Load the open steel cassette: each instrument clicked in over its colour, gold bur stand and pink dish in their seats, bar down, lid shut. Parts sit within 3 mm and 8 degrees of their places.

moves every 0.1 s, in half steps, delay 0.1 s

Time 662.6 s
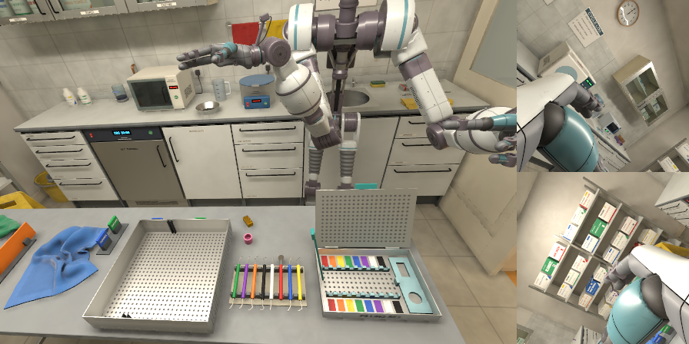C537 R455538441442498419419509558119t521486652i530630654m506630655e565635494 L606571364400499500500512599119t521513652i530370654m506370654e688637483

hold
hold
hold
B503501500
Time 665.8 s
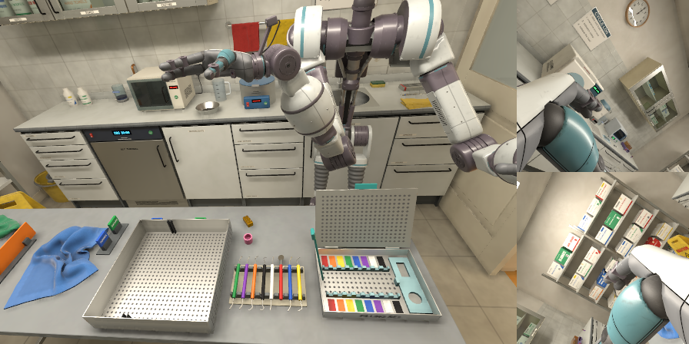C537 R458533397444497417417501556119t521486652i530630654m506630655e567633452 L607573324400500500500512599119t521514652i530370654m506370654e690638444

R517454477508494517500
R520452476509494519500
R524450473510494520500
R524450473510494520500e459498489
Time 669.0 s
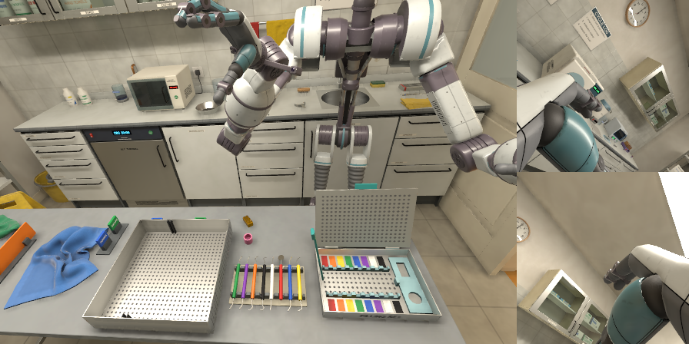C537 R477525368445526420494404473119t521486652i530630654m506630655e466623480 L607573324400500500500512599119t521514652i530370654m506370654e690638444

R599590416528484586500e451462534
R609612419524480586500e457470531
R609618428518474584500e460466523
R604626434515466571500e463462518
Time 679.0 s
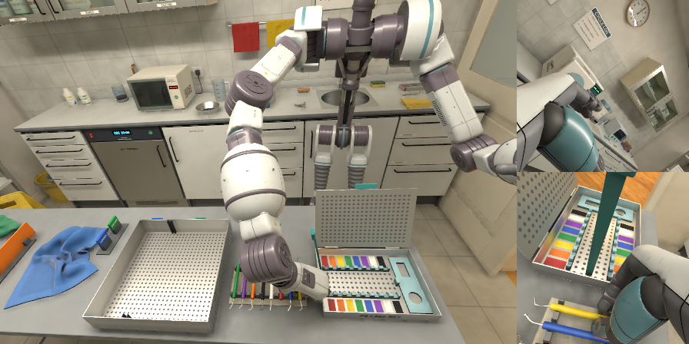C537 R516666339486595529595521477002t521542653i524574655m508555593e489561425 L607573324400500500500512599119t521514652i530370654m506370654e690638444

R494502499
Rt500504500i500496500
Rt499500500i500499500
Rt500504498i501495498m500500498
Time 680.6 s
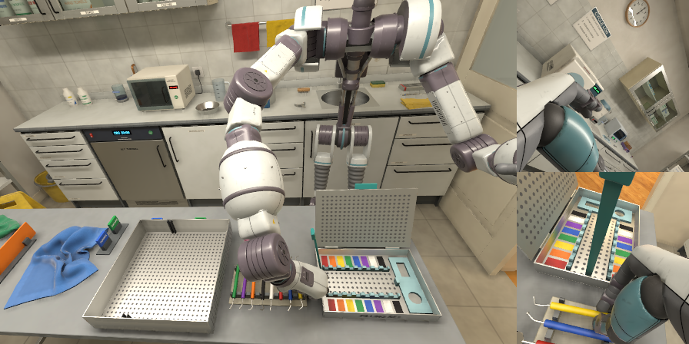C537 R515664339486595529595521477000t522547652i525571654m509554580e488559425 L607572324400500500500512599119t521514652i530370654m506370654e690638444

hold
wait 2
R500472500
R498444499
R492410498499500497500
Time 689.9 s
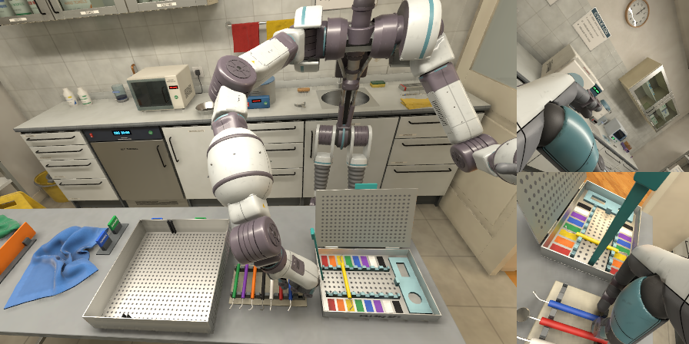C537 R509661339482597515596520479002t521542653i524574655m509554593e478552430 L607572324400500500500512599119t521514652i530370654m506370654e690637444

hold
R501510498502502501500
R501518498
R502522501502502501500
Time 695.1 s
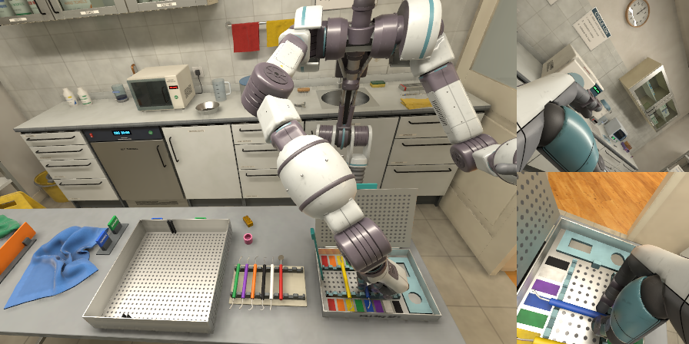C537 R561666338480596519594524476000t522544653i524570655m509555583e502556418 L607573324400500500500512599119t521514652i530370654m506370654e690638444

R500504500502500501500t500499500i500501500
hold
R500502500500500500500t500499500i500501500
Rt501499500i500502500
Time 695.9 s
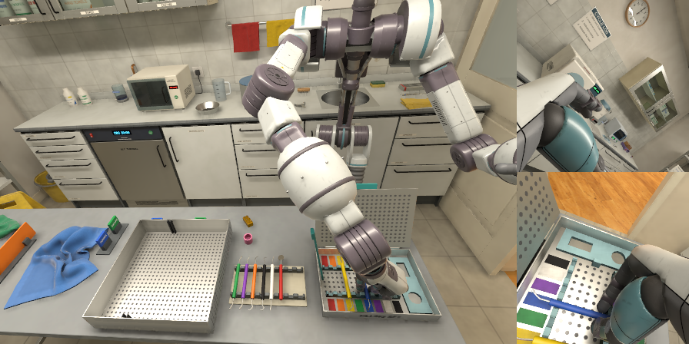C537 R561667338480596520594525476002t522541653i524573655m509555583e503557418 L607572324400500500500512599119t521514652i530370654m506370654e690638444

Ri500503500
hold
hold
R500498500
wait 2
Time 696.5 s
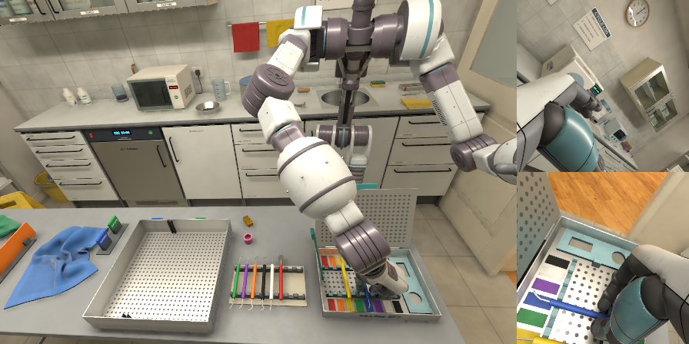C537 R561667338480596520594525476004t522541653i524576655m509555583e503557418 L607572324400500500500512599119t521514652i530370654m506370654e690638444

Ri499500501
hold
Ri499499500
R501498498i500498499m500500510
R500488500498498499500t499501500
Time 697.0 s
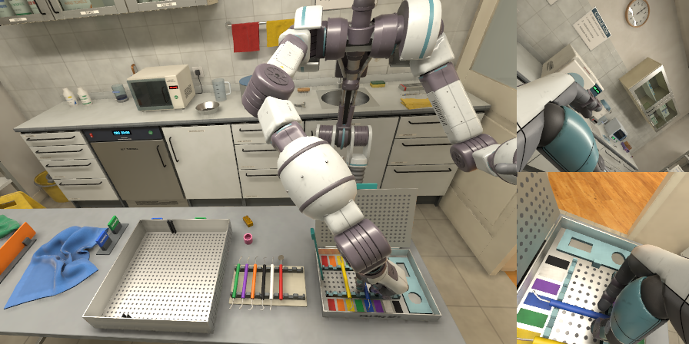C537 R561666338480596520594525476004t522541653i523576656m509555583e503556418 L607572324400500500500512599119t521514652i530370654m506370654e690638444

R500478500496496500500i500497500e484490506
R500476500495496502500t500504500i501496500e482488505
R501482503496496500500i501495500m500500501e489488504
R497494501t500504500i501495500e493494501
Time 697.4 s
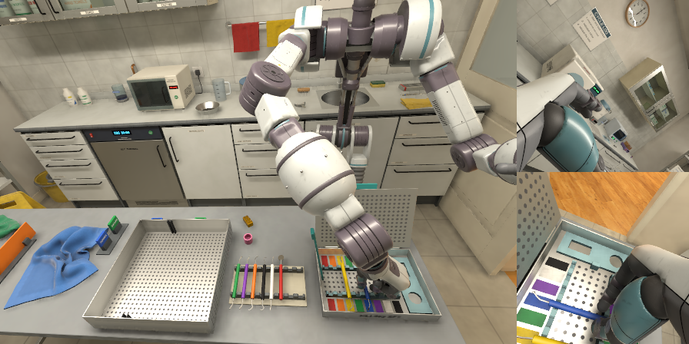C537 R561663338479596517594524478001t521542653i524573655m509555592e500555419 L607572324400500500500512599119t521514652i530370654m506370654e690637444

R495498497t500504500i500495500
R493508501i500495500
R493506501t500504500
R492500498t500504500
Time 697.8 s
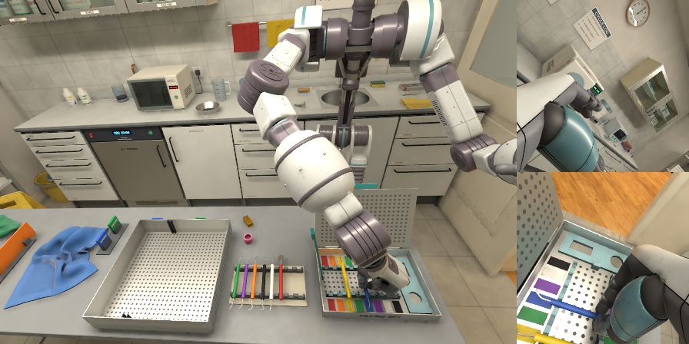C537 R560663338479597516595524478000t522547653i525567655m509555593e499554419 L607573324400500500500512599119t521514652i530370654m506370654e690638444

R497508501
R499514502t500502499i501496499
R503516499t500503499i501495499m500500497
R501520498m500499496
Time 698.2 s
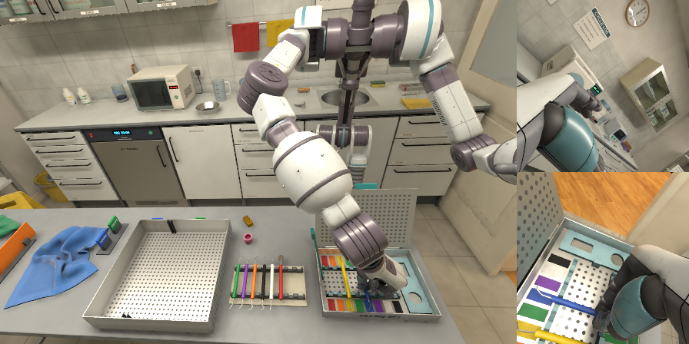C537 R559663338479597516595524478000t522549653i525566655m509555593e499555420 L607572324400500500500512599119t521514652i530370654m506370654e690638444

R500524500
Rt500504499i500502501m500500497
Rm500501500
R493520501i500504501m500500501
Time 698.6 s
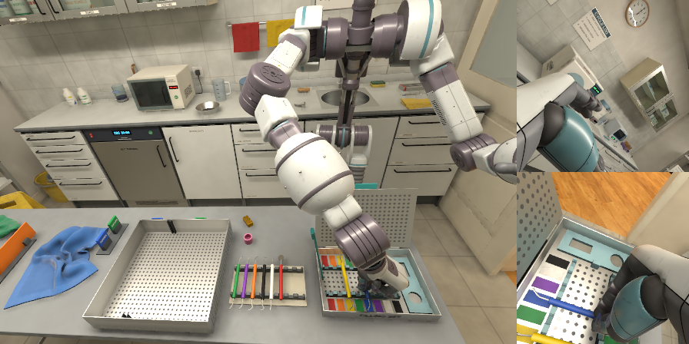C537 R560664337480597515595523478000t521545654i526560654m509554589e500556419 L607572325400500500500512599119t521514652i530370654m506370654e690638444

Rt500507498i500502500m500500501
R492510498i500498499
R491494500t500503499i499502501
R488474503499500502500t500497499i499509501m500500502
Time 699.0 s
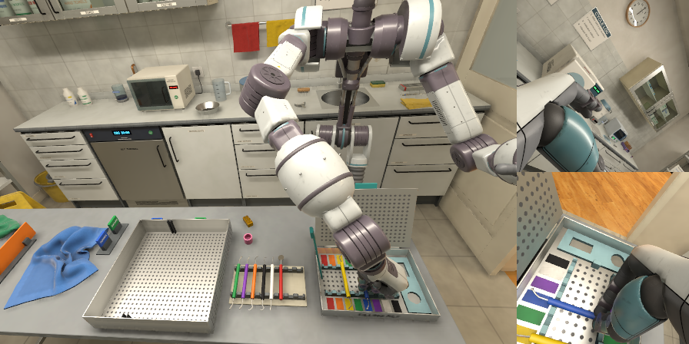C537 R560665338480597516595523478000t521547654i526562654m509554589e500556419 L607573324400500500500512599119t521514652i530370654m506370654e690638444

R482454509497500501500t500493500i499513501m500500504
R475442521493498501500t500493500i499513501
R454458547487496500500i499507500
R433478568480494500500
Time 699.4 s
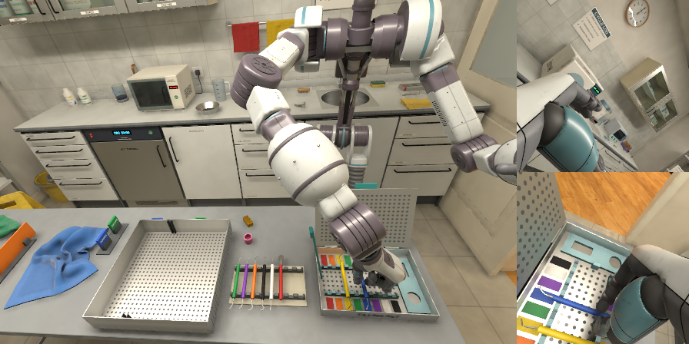C537 R557657339479597513595524478002t521542653i525574655m509554593e493548421 L607572324400500500500512599119t521514652i530370654m506370654e690638443

R414490575476492500500t501500500i500499499
R406494569473490501500i500499500
R400502557473490501500
R398510543473490501500t500501500
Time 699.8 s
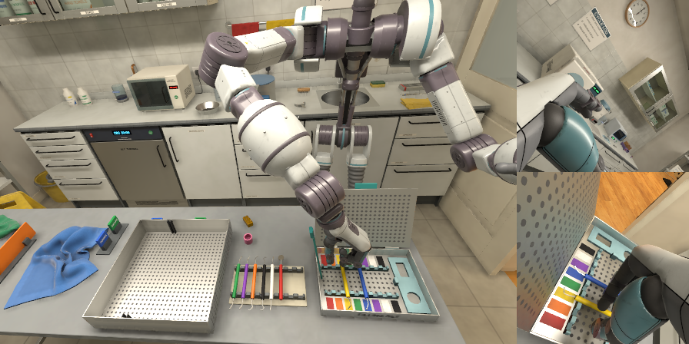C537 R540653353477597494596521480004t521540653i524576655m509554593e471537435 L607572324400500500500512599119t521514652i530370654m506370654e690638444

R391514524473490501500i500499500
R391516506473490501500t500501500
R400516488478492501500
R413514474482494500500
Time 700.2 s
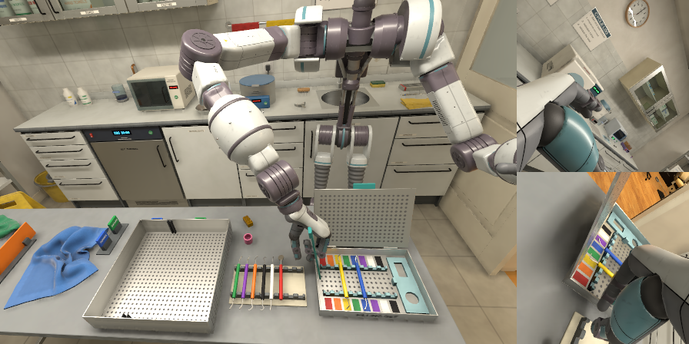C537 R518655357478594473597518483003t521541653i524575655m509554593e452538452 L607572324400500500500512599119t521514652i530370654m506370654e690638444

R444524474489496499500
R473536483
R493528492
hold
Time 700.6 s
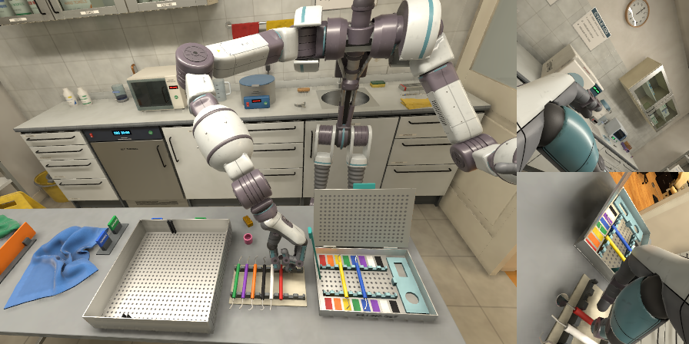C537 R505660353480591464598516484002t521542653i524575655m509554593e447547458 L607572324400500500500512599119t521514652i530370654m506370654e690638444

R500500500
R501502503
hold
hold
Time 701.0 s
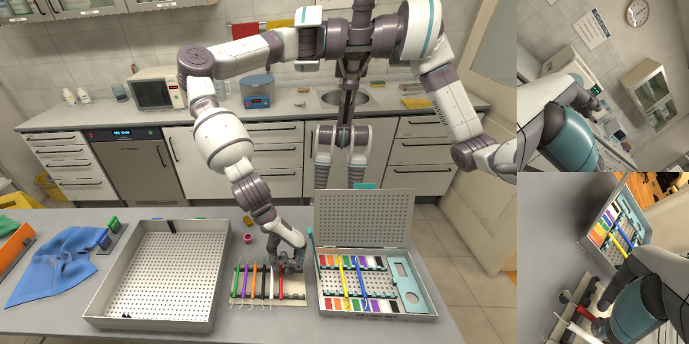C537 R504661352479591464597516484002t521542653i524575655m509554593e447548458 L607572324400500500500512599119t521514652i530370654m506370654e690638444

R501508498500500504500
R502514501501502507500
R502516501500502509500
R500516500e510498489
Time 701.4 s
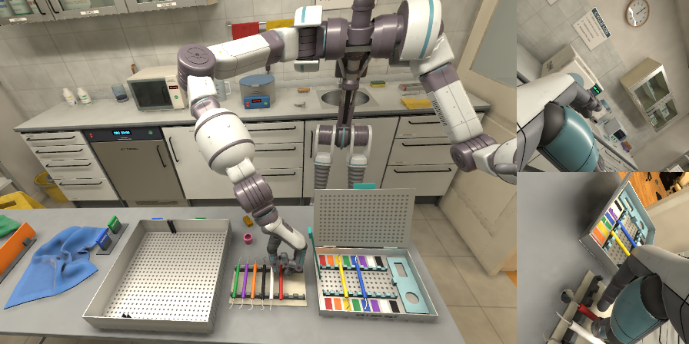C537 R505663352477591465597518484002t521542653i524575655m509554593e449547456 L607572324400500500500512599119t521514652i530370654m506370654e690638444

R502516501500500504500e504512497
R499516502t500501500i500498500e499518502
R497508501t500505500i500495500
R495506502t500499500i500495500
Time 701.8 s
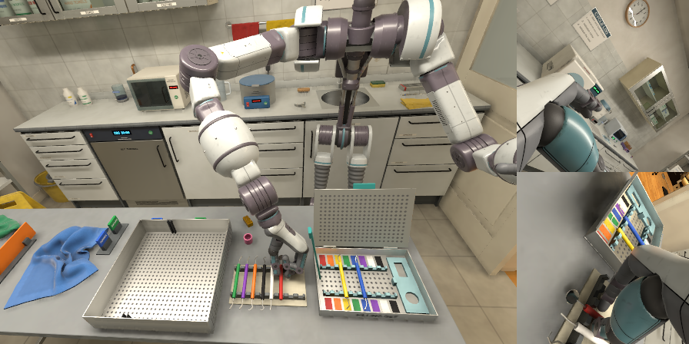C537 R505666352473590465596522483001t521542653i524574655m509554593e450548455 L607572324400500500500512599119t521514652i530370654m506370654e690637444

R496504500i501494500
Rt501500500i500498500
Rt502506499i501494498m500500498
Rt502512497i502490496m500499496
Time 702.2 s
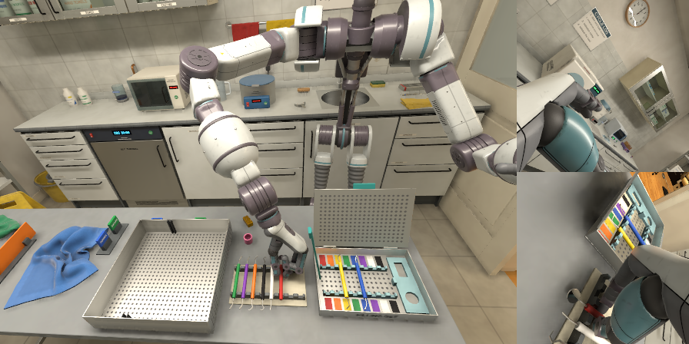C537 R504666353473590465596522483000t520543653i524570656m509554593e450548455 L607572324400500500500512599119t521514652i530370654m506370654e690638444

Rt502515496i502487495
R497502501m500500496
R499484502i502486495m500500496
R500458504m500500496
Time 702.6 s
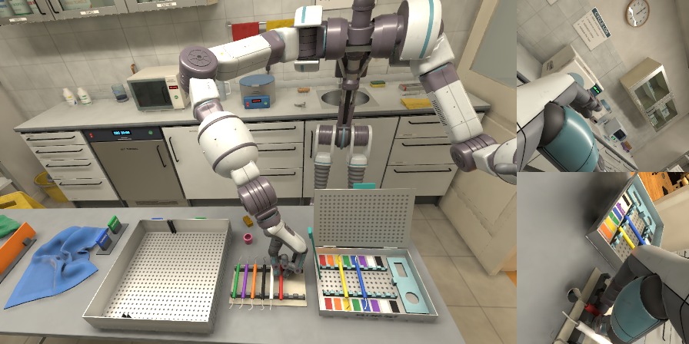C537 R504666353473590465596522483000t521546653i524569655m509554589e449548455 L607572324400500500500512599119t521514652i530370654m506370654e690638444

R502426510m500500496
R504408520499500497500
R510400527m500500496
R512400530502500496500
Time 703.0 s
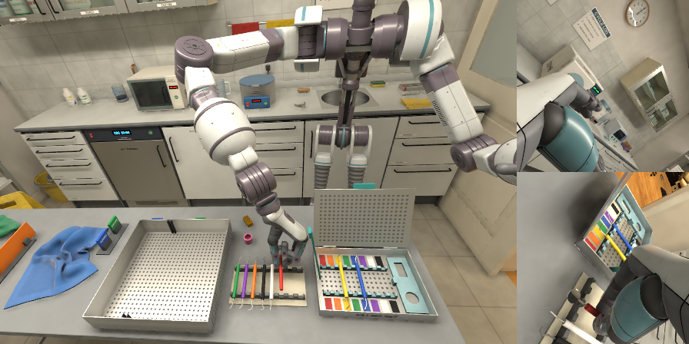C537 R504653354474590464596521483000t520546653i524569655m509554584e446540460 L607572324400500500500512599119t521514652i530370654m506370654e690637444

R516398527502500496500m500500497
R518400524502500496500m500501497
R524398520501500494500e490452531
R529398514
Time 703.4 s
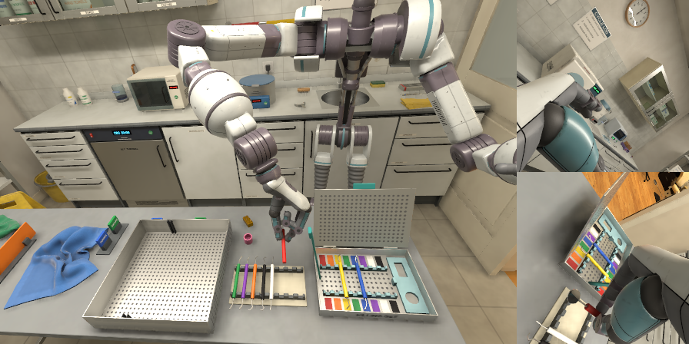C537 R508631360476590464597519483000t520546653i524569655m509554580e442529468 L607572324400500500500512599119t521514652i530370654m506370654e690638444

R539400505500500496500
R552412498501500494500
R561436493
R570464491502500496500
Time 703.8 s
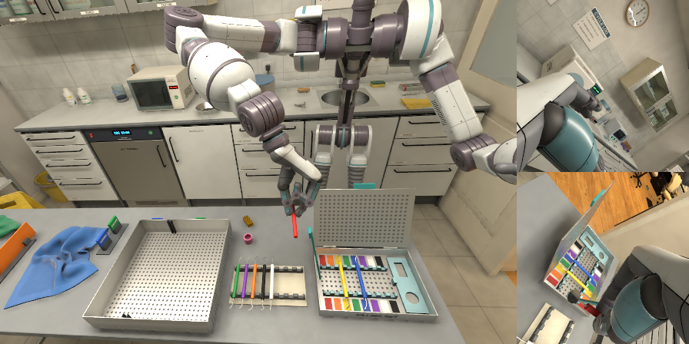C537 R514613363479591463597516483000t520546653i524569655m509555579e442520471 L607572324400500500500512599119t521514652i530370654m506370654e689637444

R572510496500500496500
R572548501500500496500e529500456
R559578501500500496500e528514454
R546590495498500495500e526528455
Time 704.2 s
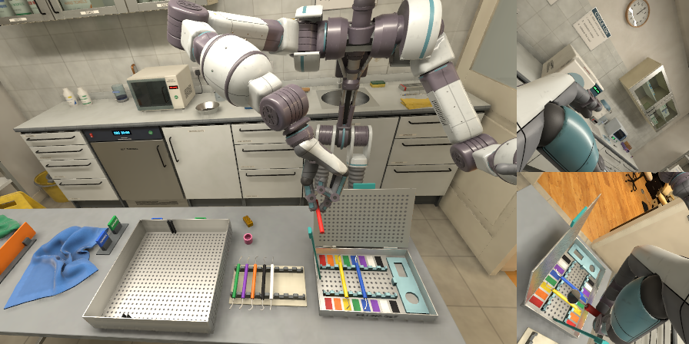C537 R531611362482592464598513483000t520546653i524569655m509555579e448518463 L607573324400500500500512599119t521514652i530370654m506370654e689637444

R527602490498500495500e519546460
R514604484498500495500e515558463
R501606478498500495500e513566468
R496606476
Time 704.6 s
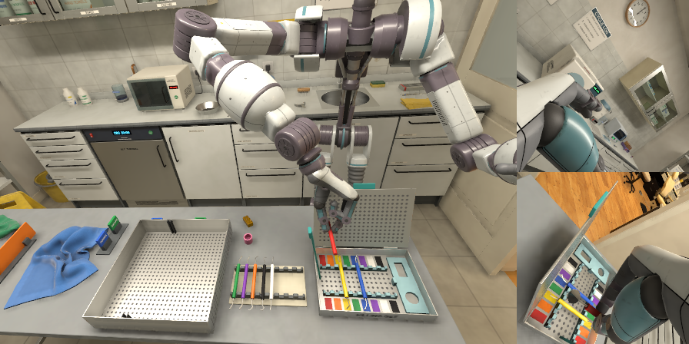C537 R538628360484592464598510483000t520546653i524569655m509555579e453526454 L607573324400500500500512599119t521514652i530370654m506370654e690637444

R490602473499500497500
R489602477
R490588484
R492566489
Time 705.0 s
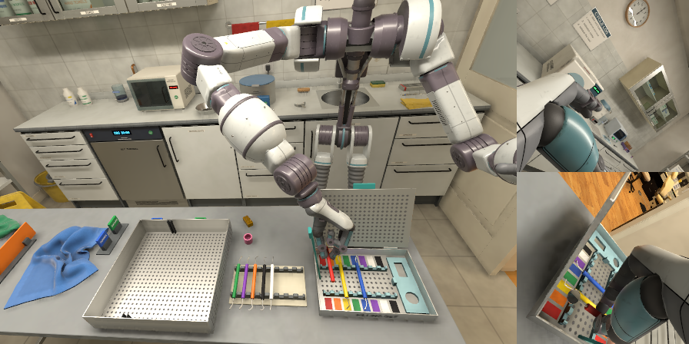C537 R537650355486592464598508483000t520546653i524569655m509555579e456541448 L607572324400500500500512599119t521514652i530370654m506370654e690637444

R496536494
R498516499
hold
hold
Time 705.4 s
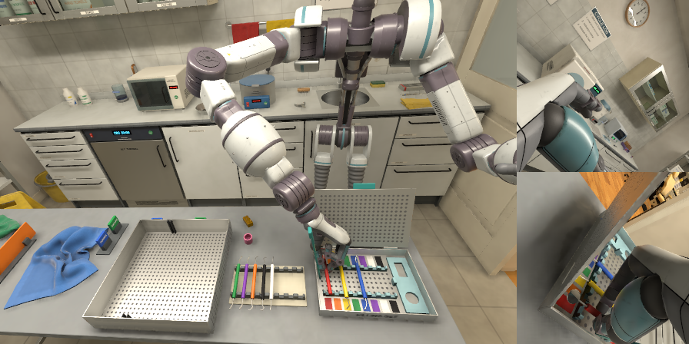C537 R536662353487592464598508483000t520546653i524569655m509555579e457548447 L607572324400500500500512599119t521514652i530370654m506370654e690637444

R502506501498502499500
R502510501498504499500t503510497i502489496m500501500
R502512501500504500500t503508498i502491497
R502512501t502506499i501493498
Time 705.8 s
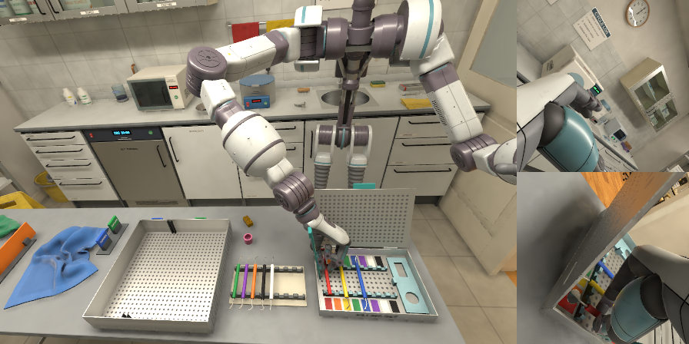C537 R536663353486592463598507481000t520546653i524569655m509555579e457547447 L607573324400500500500512599119t521514652i530370654m506370654e690637444

R502508501499502502500t500502499i500498499
R502502501t499500500i499500500m500499500
R503492499i500501500
R502494501t500499500
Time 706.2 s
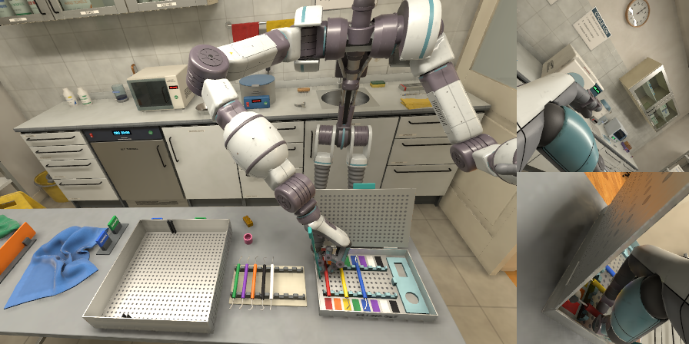C537 R537664353485592463598508480000t520545653i524571655m509556579e459546445 L607572324400500500500512599119t521514652i530370654m506370654e690637444

R503494499i500501500
R503496499t500497499i499503499
hold
Rt501498500i500503500m500498504
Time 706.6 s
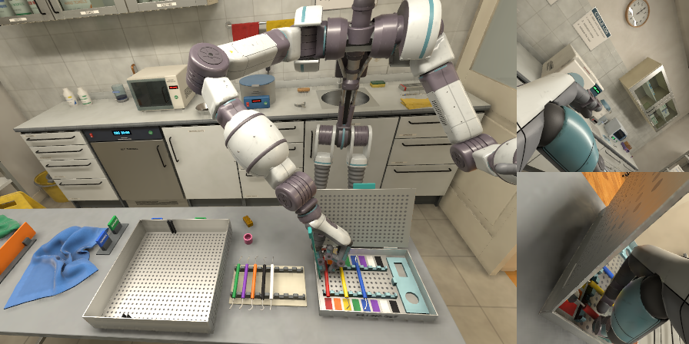C537 R537663353485592463598508480000t520544653i524572655m509555579e459545445 L607572324400500500500512599119t521514652i530370654m506370654e690637444

Rm500499509
Rm500499509
R500500500501500498500i500498500m500501510
R498498499502498496500t500504500i500495500
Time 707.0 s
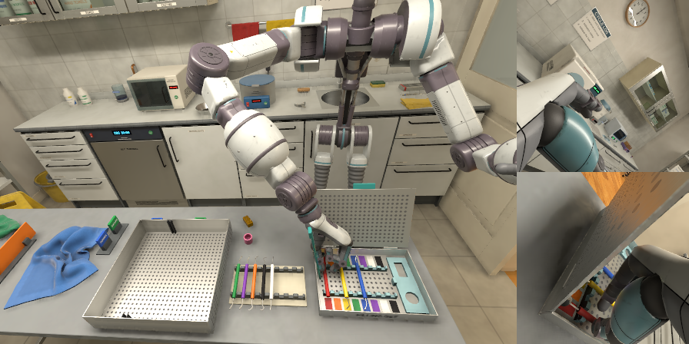C537 R537663353485592463598508480002t521541653i524575655m509553587e459545445 L607572324400500500500512599119t521514652i530370654m506370654e690637444

R494498499502496492500i500495500
R491500500t500504500i500494500
R492504503t501504500i501494500
R496502500
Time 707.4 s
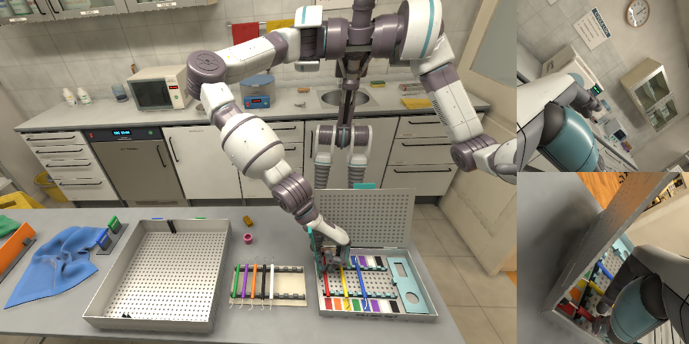C537 R536663353489593464598504482000t521545653i524570655m509554593e456551448 L607573324400500500500512599119t521514652i530370654m506370654e690638444

R498508499t500503500
R498514499t500503500
R497516501t500504500
R497518501t500501500i500497499
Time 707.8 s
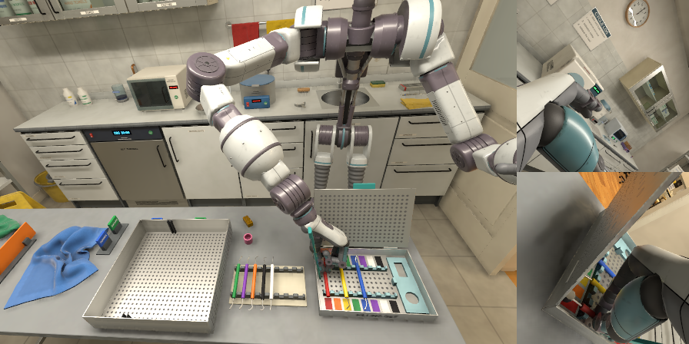C537 R536665353489593464598504482000t522548653i525566655m509554593e456552449 L607573324400500500500512599119t521514652i530370654m506370654e690637444

R496520500t500504498i501492497m500500498
Ri501492498m500500497
R493518501t501505498m500500496
Ri501494498m500500496
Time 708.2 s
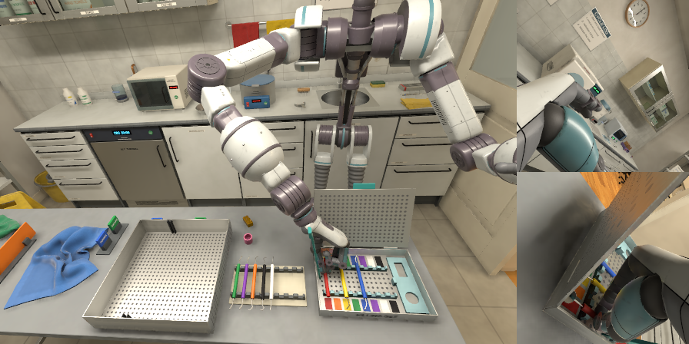C537 R536665353490592463598504482000t521548653i525565655m509554591e456553448 L607572325400500500500512599119t521514652i530370654m506370654e690637444

Rt501505499i501494498
R493514501t501503499i501495498
R495498502t500501500i500498500m500500501
R495480502t500499500i500500501m500500502
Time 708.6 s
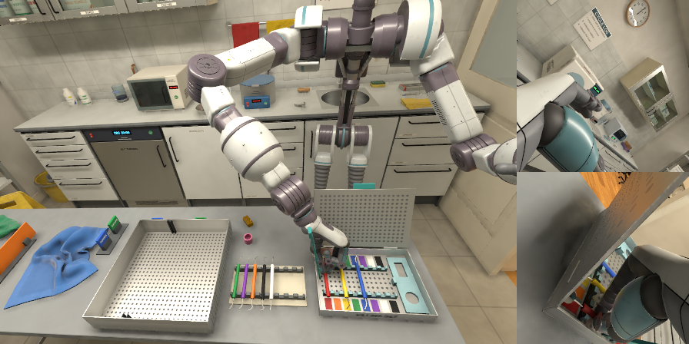C537 R536665353490592463598504482000t521548653i525565655m509554587e456553449 L607573324400500500500512599119t521514652i530370654m506370654e690638444

R487462505502500501500
R476448509504500502500t500498500i500501500
R451460519509502504500t500494500i499507499m500500502e477470525
R427484528516502508500t500493500i498512501m500500503
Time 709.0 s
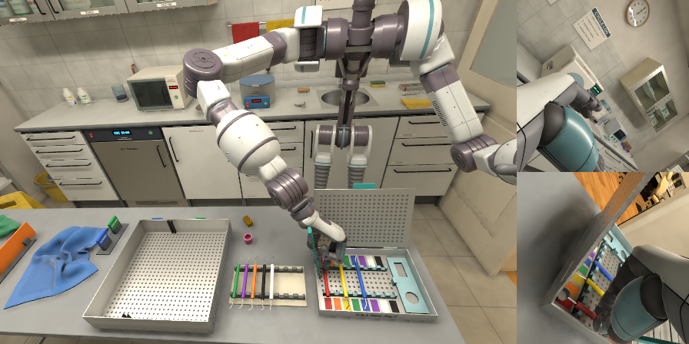C537 R533658354489593464598505481000t521547653i525565655m509554589e453548451 L607572324400500500500512599119t521514652i530370654m506370654e690637444

R412500523520502509500t501495500i499510500
R405506510519502511500t501499501i500504500
R404506493519504511500m500500501
R409504477520504509500t500501500
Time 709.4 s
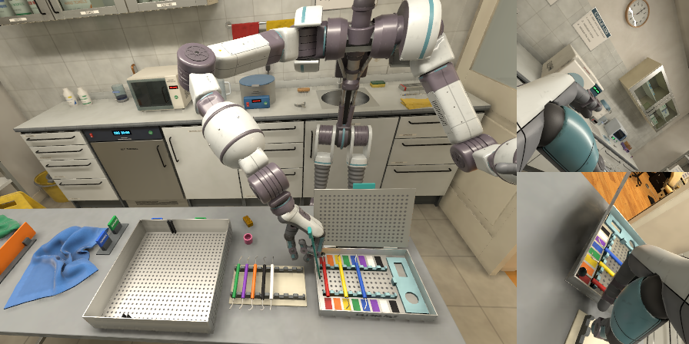C537 R519656359484595474598512481003t521541653i524576656m509554592e448546457 L607572324400500500500512599119t521514652i530370654m506370654e690638444

R429502462518504509500
R452504457514502509500
R473502454510502507500
R485500457506502505500
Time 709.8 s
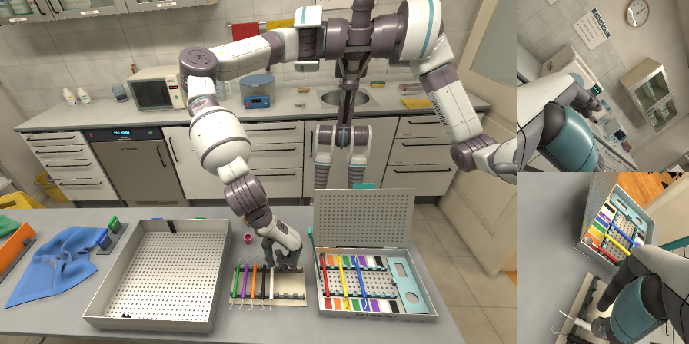C537 R501657354477597487596520481002t521542653i524575655m509554593e451548453 L607572324400500500500512599119t521514652i530370654m506370654e690638444

R494514471505502504500
R497530488
R500526496
hold
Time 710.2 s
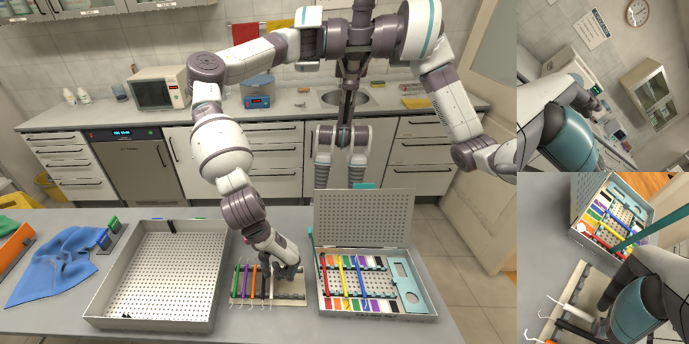C537 R498659347474596492595524481002t521542653i524575655m509554593e457552447 L607572324400500500500512599119t521514652i530370654m506370654e690638444

R500500500
hold
hold
hold
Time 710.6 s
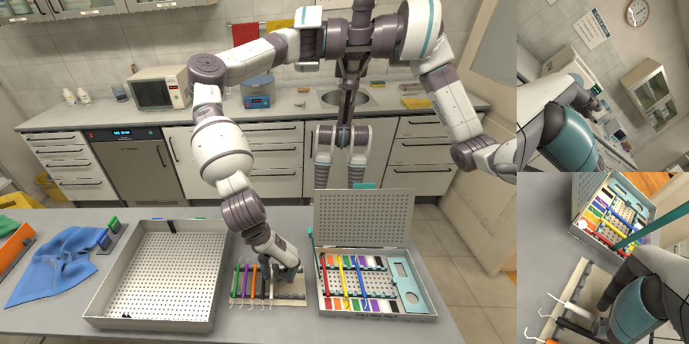C537 R498661347474596492595524481002t521542653i524575655m509554593e457552447 L607572324400500500500512599119t521514652i530370654m506370654e690638444

R501506498500500504500
R503512499500502509500
R503518499499502511500
R503518499500502509500
